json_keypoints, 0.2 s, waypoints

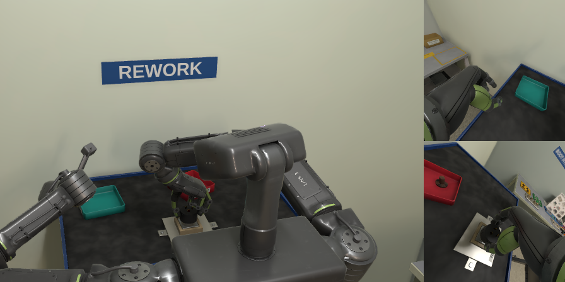R 462 -6 64, 0 -1 -100, 0 -100 1, 48, tips 15 13 124, 24 77 126, 6 75 125, -10 43 56, -22 42 51. L 482 308 132, 51 -34 -79, -56 -83 0, 14, tips 15 -27 124, 15 -68 125, 6 -44 74, -10 -40 66, -21 -39 59. Base. Camera -625 340 867, 84 -31 -45, -32 -95 6
{"right": {"points": [461.8, -4.9, 183.8, 461.4, 27.3, 63.4, 461.7, -40.3, 64.3], "thumb": [15.0, 13.2, 124.4], "index": [23.7, 76.5, 125.7], "middle": [6.4, 75.3, 125.2], "ring": [-10.0, 43.5, 55.8], "little": [-22.0, 42.1, 50.9]}, "left": {"points": [420.7, 349.4, 226.5, 472.7, 294.2, 132.0, 491.7, 322.6, 132.0], "thumb": [15.1, -26.6, 124.0], "index": [14.9, -67.9, 125.0], "middle": [6.3, -43.5, 74.0], "ring": [-9.7, -40.0, 65.7], "little": [-21.0, -38.9, 59.4]}, "base": [0.0, 0.0, 0.000]}

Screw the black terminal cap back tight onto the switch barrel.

{"right": {"points": [461.8, -5.7, 183.3, 435.6, 16.3, 63.2, 486.8, -30.4, 63.4], "thumb": [14.9, 14.7, 124.3], "index": [23.7, 78.5, 125.7], "middle": [6.4, 77.3, 125.2], "ring": [-10.0, 42.3, 60.0], "little": [-22.1, 40.9, 55.1]}, "left": {"points": [420.4, 348.4, 226.7, 472.3, 293.2, 132.1, 491.4, 321.7, 132.2], "thumb": [15.3, -26.4, 124.0], "index": [15.6, -67.6, 124.6], "middle": [6.2, -43.7, 74.3], "ring": [-9.8, -39.9, 65.7], "little": [-20.7, -38.9, 59.3]}, "base": [-0.2, 0.2, 0.000]}
